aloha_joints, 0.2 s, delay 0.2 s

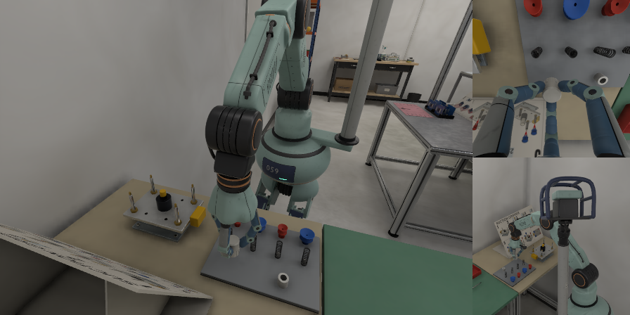R joints -11 37 82 -2 52 -63, 560 106 83, 1 0 -100, 26 97 0, 23, tips 0 -20 146, 18 11 146, -16 9 145. Torso joints 278. Base. Camera 839 289 469, -74 -47 -48, -55 84 2
[-0.183, 0.654, 1.427, -0.033, 0.914, -1.105, 0.16, 0.000, -0.020, 0.146, 0.018, 0.011, 0.146, -0.016, 0.009, 0.145, 0.278, 0.000, 0.000, 0.000]

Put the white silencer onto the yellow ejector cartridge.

[-0.044, 0.541, 1.464, -0.007, 0.990, -1.259, 0.06, 0.000, -0.007, 0.140, 0.001, 0.000, 0.137, 0.000, 0.000, 0.137, 0.278, 0.000, 0.000, 0.000]
